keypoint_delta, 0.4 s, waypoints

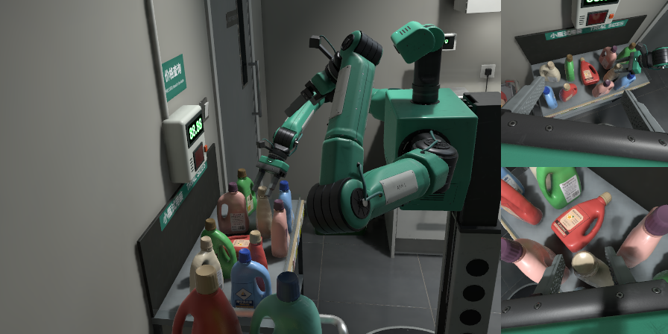R -8 707 1479, -47 75 -46, -69 1 72, 58. L 113 309 1130, -59 67 45, 61 1 79, 110. Base. Camera 1716, -3 38 92, 100 7 0

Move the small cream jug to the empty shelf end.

R500500500472501529528499471 B500500500
